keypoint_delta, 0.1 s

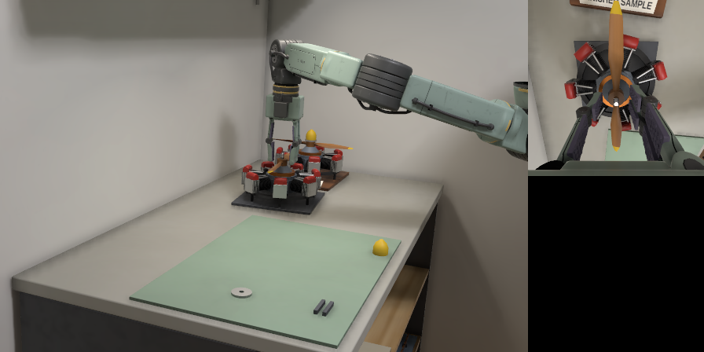R 62 324 1548, 1 100 1, 96 0 -27, 43. Base. Camera 442, 1 24 97, 100 -5 0

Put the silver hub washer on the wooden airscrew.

R500500500495500501504500499 B500500500
